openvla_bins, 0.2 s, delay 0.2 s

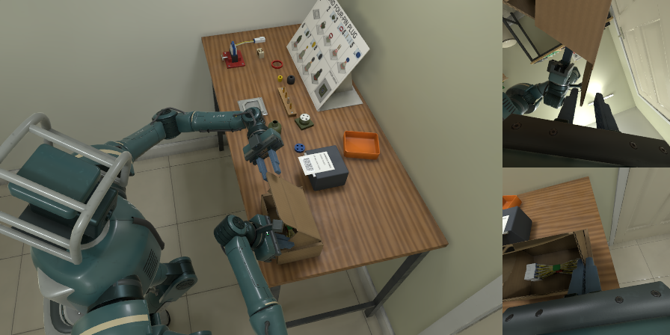R 100 204 1037, 72 26 64, 25 77 -59, 2. L 55 15 1051, 23 78 -59, 75 -52 -40, 28. Base. Camera 1867, 0 -60 -80

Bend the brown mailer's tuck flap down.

128 128 128 128 128 128 1 127 128 128 127 129 127 0 128 128 128
